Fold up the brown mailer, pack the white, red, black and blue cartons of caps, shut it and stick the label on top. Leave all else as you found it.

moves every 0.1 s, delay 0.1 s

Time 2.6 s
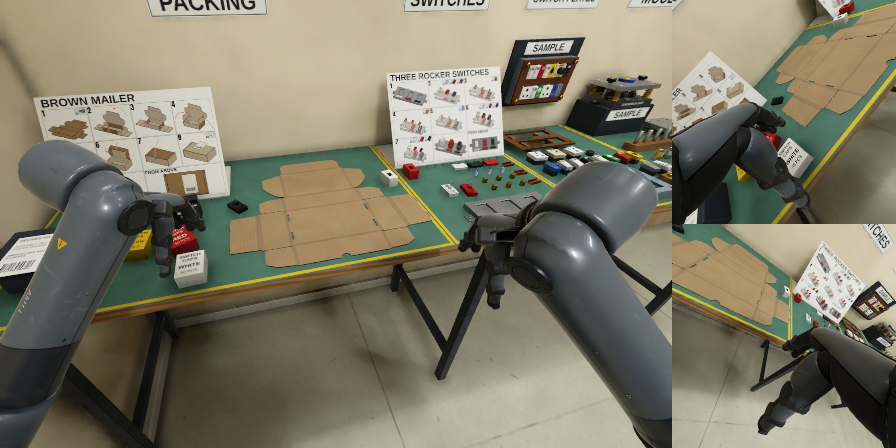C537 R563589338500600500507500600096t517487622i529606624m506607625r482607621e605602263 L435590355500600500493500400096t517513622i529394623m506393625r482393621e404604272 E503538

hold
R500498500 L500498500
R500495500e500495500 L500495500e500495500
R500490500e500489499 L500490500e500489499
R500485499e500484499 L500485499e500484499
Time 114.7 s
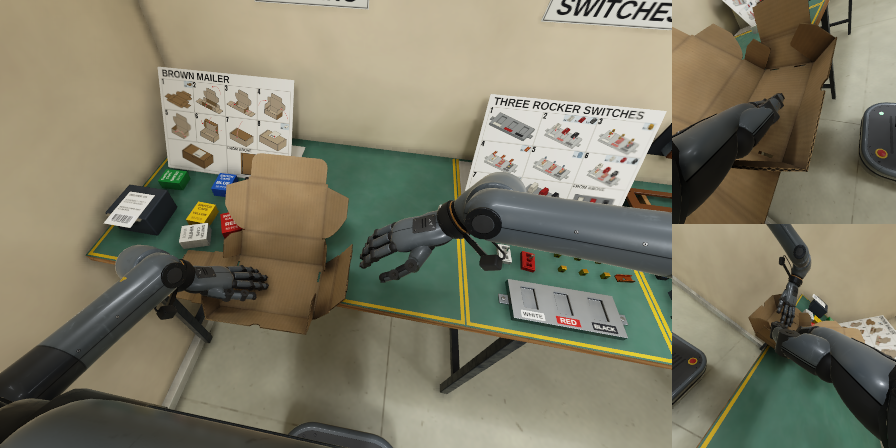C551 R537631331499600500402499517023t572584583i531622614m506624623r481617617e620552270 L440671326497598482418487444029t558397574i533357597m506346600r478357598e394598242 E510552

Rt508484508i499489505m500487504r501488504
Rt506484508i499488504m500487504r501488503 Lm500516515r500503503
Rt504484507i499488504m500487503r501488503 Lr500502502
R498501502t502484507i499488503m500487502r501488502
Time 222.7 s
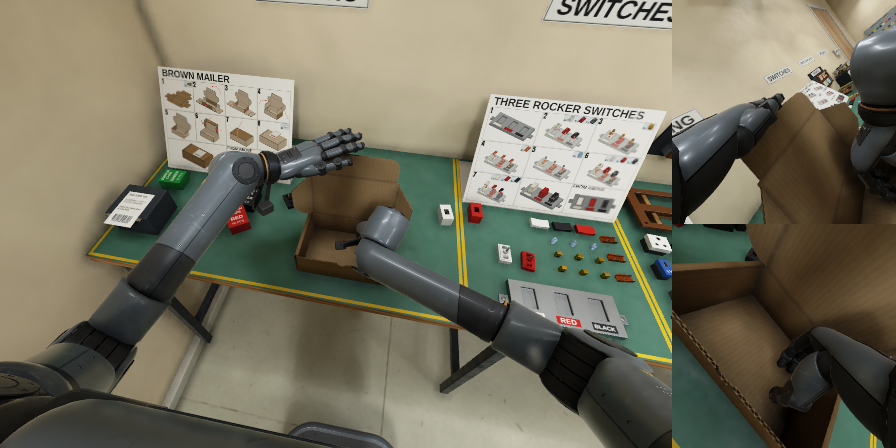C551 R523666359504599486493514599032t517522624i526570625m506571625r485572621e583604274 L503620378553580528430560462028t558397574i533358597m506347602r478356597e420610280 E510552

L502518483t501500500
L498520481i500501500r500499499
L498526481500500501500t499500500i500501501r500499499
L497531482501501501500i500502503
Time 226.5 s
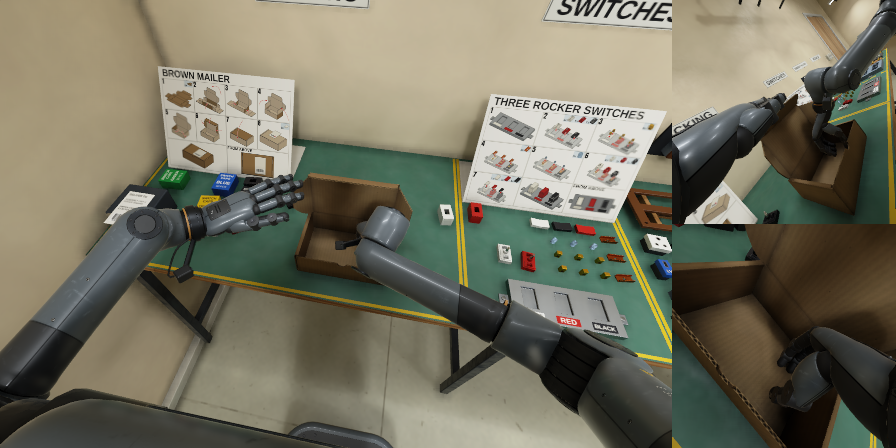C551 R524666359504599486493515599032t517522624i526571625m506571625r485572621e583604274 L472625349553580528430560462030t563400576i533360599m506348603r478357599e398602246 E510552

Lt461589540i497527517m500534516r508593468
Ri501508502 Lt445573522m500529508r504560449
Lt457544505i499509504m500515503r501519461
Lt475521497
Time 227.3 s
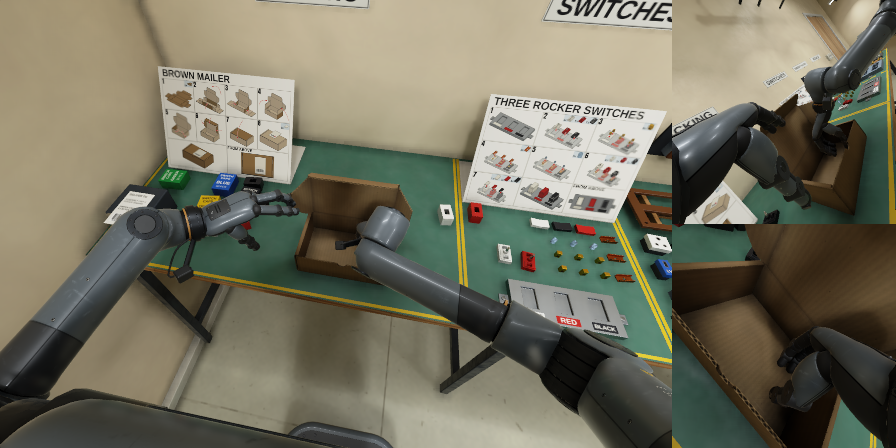C551 R524666359504599486493515599032t517522624i526571625m506571625r485572621e583604274 L472625349553580528430560462096t518512622i529394623m506393625r487460567e398602246 E510552

R503491500e503494506 L480507513498503506500t499494502i499509501m500509500
R503473502e507490508 L466512521497506510500t500493502i499507501m500510500
R500459500i500499500e509489507 L460513524496507511500t500495501i500503500m500505500
R499459489499501500500i499494499 L459512522496506512500m500503500
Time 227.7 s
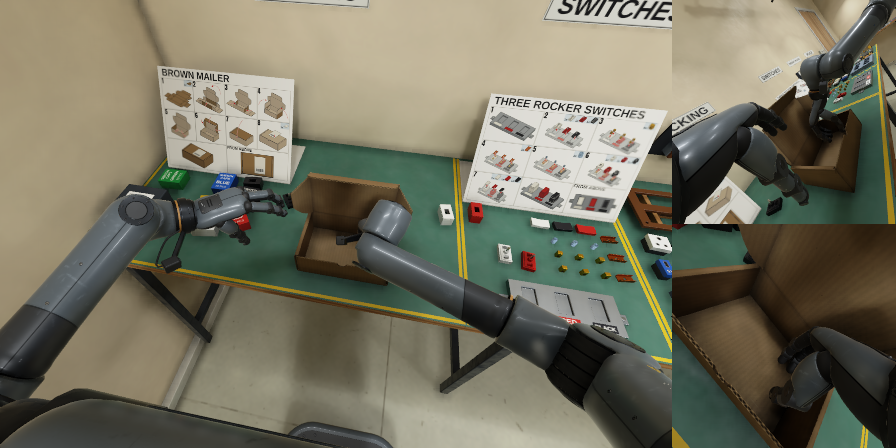C552 R524661358505599484494517598036t517522624i526578626m506571625r485572621e585601274 L464628353548584524424554464089t517507624i528403625m506401625r487460567e395600251 E510552

R503464479502504500500i499493499 L459511520496506512500
R508472472505508500500 L460511520496507512500
R514480470507512501500i500498499 L461512521496507512500
R518486470508513502500 L460513522496506512500
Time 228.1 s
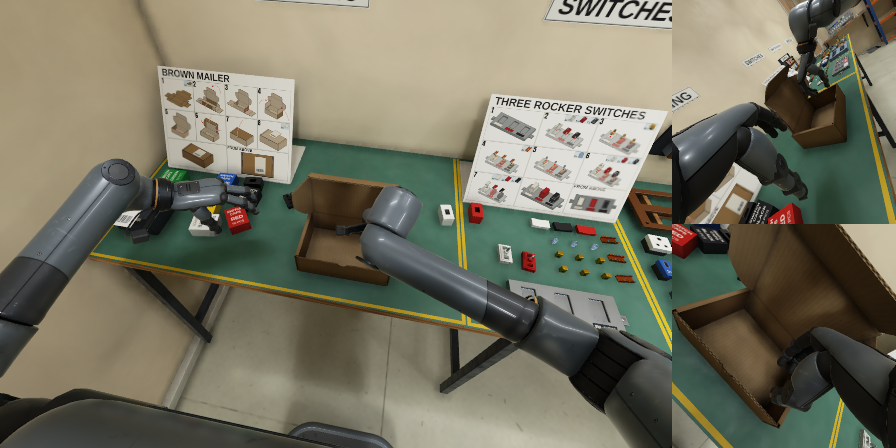C551 R526645351504599487500513599033t517522624i526572625m506571625r485572621e591601271 L446634363535593515412538470083t517503625i528404625m506404625r487460567e393595264 E510552

R522489469508510502500 L460514522496506512500t500498500i500502500m500503500r500500499
R525490468507504501500 L460514522496506512500t500499500i500500501m500501500r500500499
R528491467505495501500e536488462 L461513521496506512500t500498500i500501500m500501500
R531491467504487501500 L460513521496507513500t500500499i500499500m500498500r500500501
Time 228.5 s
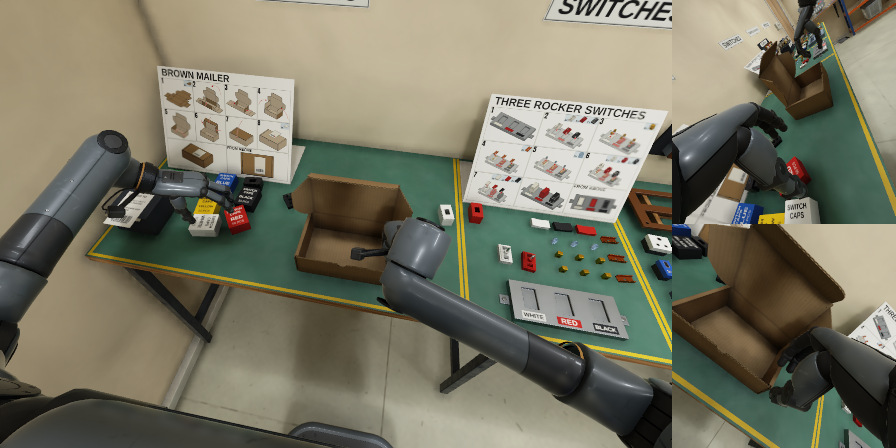C552 R534639338500600499513501599032t517522624i526571624m506571625r485572621e601603255 L428640372519598506405520477081t517503624i528405625m506405625r487460566e396589279 E510552

R533492467503483501500 L461514522496507513500r500500501
R533493467502482501500 L466512519497505511500m500499500
R532492467502482501500 L481506510498503506500
R529492469502483500500
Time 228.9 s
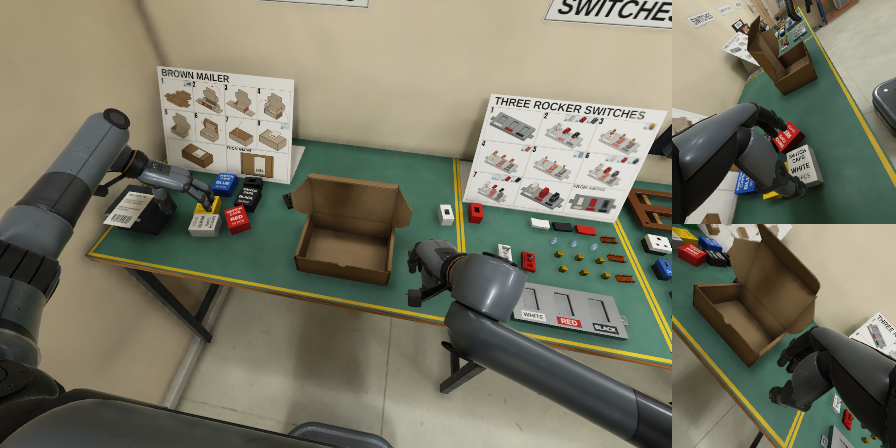C552 R548636323499600504490496599032t517522624i526571624m506571625r485572621e619590236 L411645381503600500401503486082t517502623i528404625m506404625r487460567e404582297 E510552

R519494478502488500500
R510497488501493500500e510471489
R506499494500496500500e509470502 L499502501
R507499495500496500500e510461506
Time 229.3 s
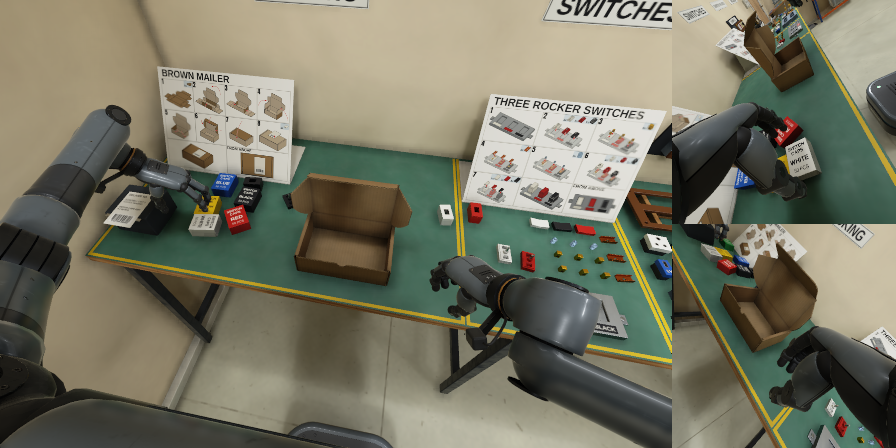C551 R557633314498600507471493595032t517522624i526571624m506571625r485572621e628572224 L409645382501600499401501487082t517503623i528404625m506404625r487460567e405581300 E510552

R505500494500495500500e509453514
R505499493500496500500e506447520
R510497492500497501500e501451512
R512497492500497501500e498465502
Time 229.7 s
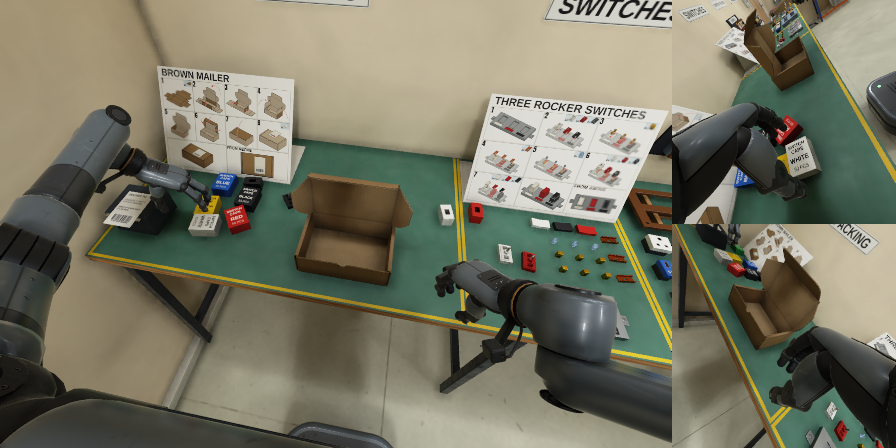C552 R559633311497600507464492593032t517522624i526571624m506571625r485572621e631548230 L409646382501600499401500487082t517503623i528404625m506404625r487460567e405581300 E510552

R508498493500497501500e499479496
R504499496
hold
L501500500
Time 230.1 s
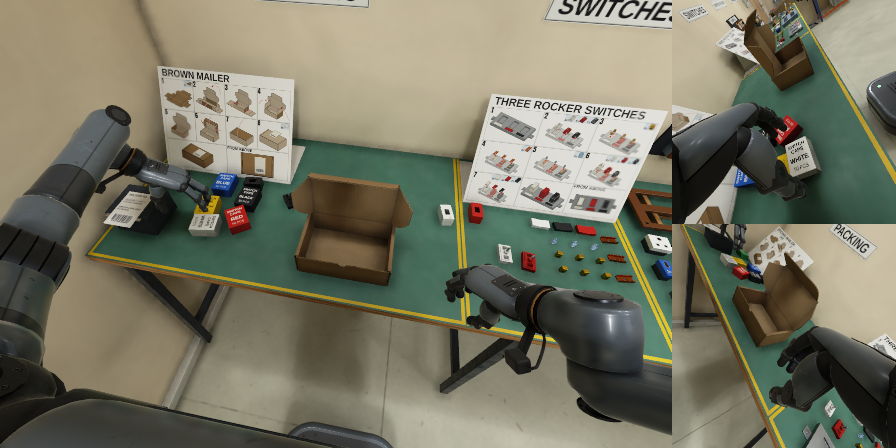C551 R562632308496600507461492592032t517522624i526571624m506571625r485572621e631542229 L409646382501600499401500487082t517503623i528404625m506404625r487460567e405581300 E510552

hold
hold
hold
L500499499
L500499498
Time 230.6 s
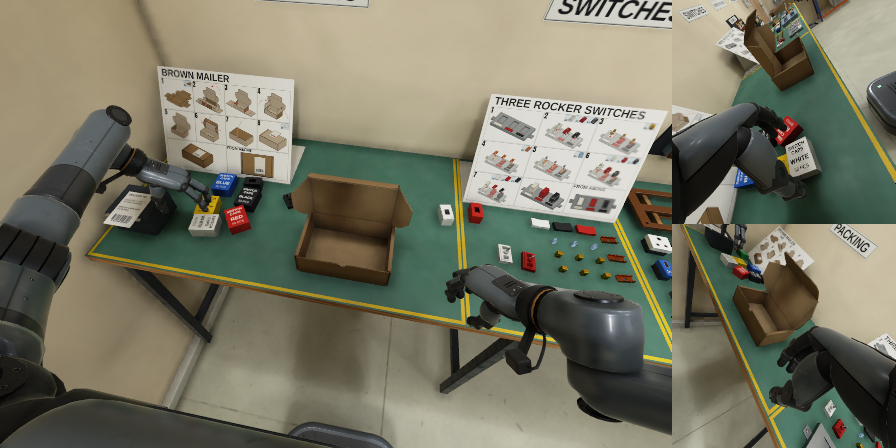C552 R562632308496600507461492592032t517522624i526571624m506571625r485572621e631542229 L409646382501600499401500487082t517503623i528404625m506404625r487460567e405581299 E510552

hold
hold
hold
L502506499508503501500
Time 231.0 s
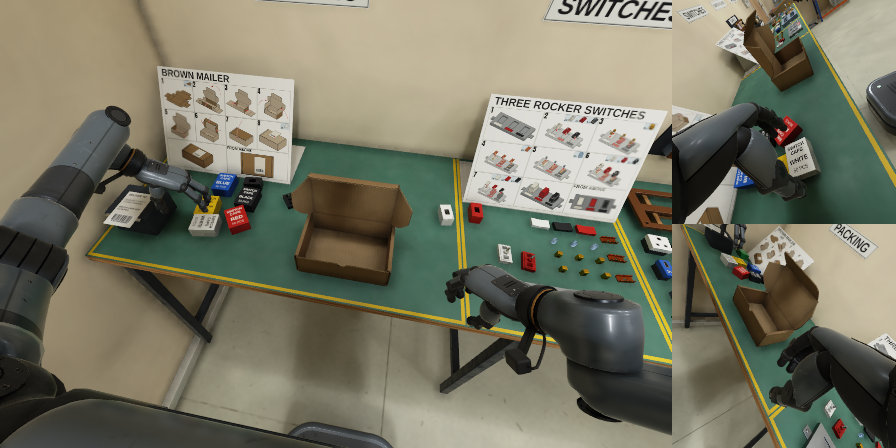C552 R562632308496600507461492592032t517522624i526571624m506571625r485572621e631542229 L409646381501600499401500487082t517503623i528404625m506404625r487460567e405581299 E510552

L505513498515506501500
L506517496517507501500
L507517497518507501500
L506518497517506501500
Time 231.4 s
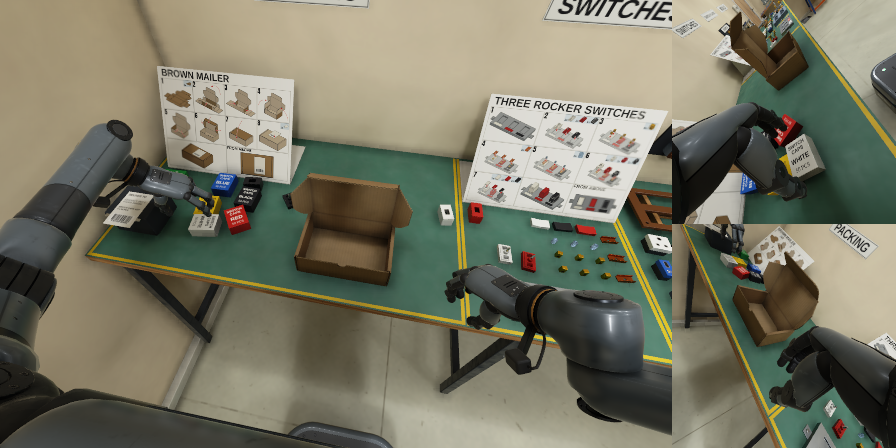C552 R562632308496600507461492592032t517522624i526571624m506571625r485572621e631542229 L411650381500599516400501494082t517503623i528404625m506404625r487460567e401586291 E510552

L505518498515506501500
L504520498511505501500
L504522499507503500500
L502524499
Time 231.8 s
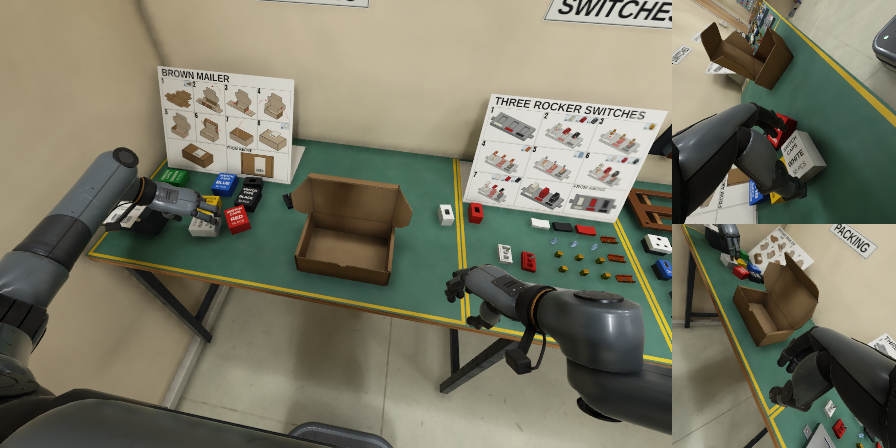C552 R562632308496600507461492592032t517522624i526571624m506571625r485572621e631542229 L413658381501593537400500503082t517503623i528404625m506404625r487460567e399592283 E510552

L500523500501500500500
L500514500
hold
L500500499
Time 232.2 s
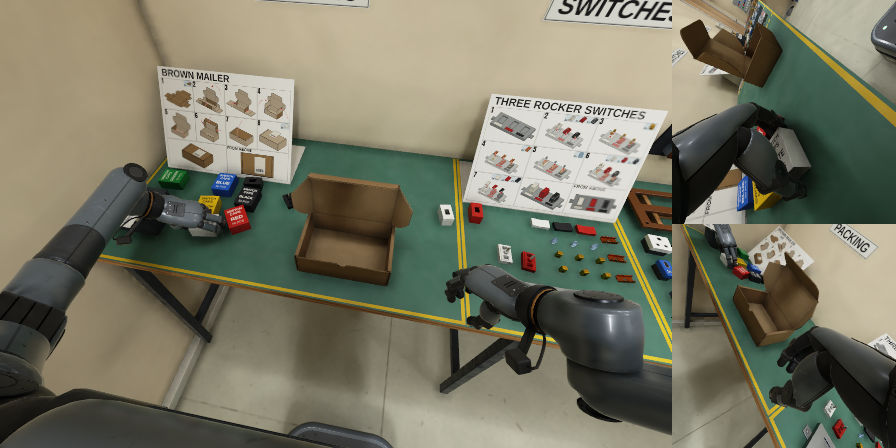C552 R562632308496600507461492592032t517522624i526571624m506571625r485572621e631542229 L414667381502592540400500504082t517503623i528404625m506404625r487460567e403595283 E510552

hold
Lt499495500i500502500m500503500
Lt499493500i500504500m500505500
Lt500493500i500504500m500505500
